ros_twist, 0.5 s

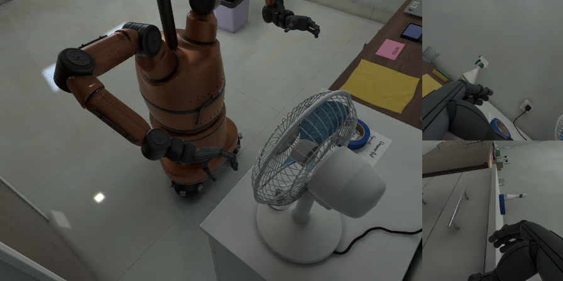R 541 -350 336, 60 2 -80, 36 89 29, 55, tips 12 6 104, 17 72 105, 3 73 105, -11 74 102. L 458 185 494, 48 -87 13, -87 -49 -7, 81, tips 13 10 103, 18 -89 104, 3 -89 105, -11 -90 102. Camera 867 -706 1094, -44 44 -78, 76 65 -7

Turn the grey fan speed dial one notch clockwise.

right_twist: {linear: {x: 0.172, y: 0.004, z: 0.135}, angular: {x: -0.44, y: -0.24, z: 0.19}}
right_gripper: {position: 0.055}
right_thumb: {thumb_x: 0.000, thumb_y: 0.000, thumb_z: 0.000}
right_index: {index_x: 0.000, index_y: 0.000, index_z: 0.000}
right_middle: {middle_x: 0.000, middle_y: 0.000, middle_z: 0.000}
right_ring: {ring_x: 0.000, ring_y: 0.000, ring_z: 0.000}
left_twist: {linear: {x: 0.000, y: 0.000, z: 0.000}, angular: {x: 0.00, y: 0.00, z: 0.00}}
left_gripper: {position: 0.081}
left_thumb: {thumb_x: 0.000, thumb_y: 0.000, thumb_z: 0.000}
left_index: {index_x: 0.000, index_y: 0.000, index_z: 0.000}
left_middle: {middle_x: 0.000, middle_y: 0.000, middle_z: 0.000}
left_ring: {ring_x: 0.000, ring_y: 0.000, ring_z: 0.000}
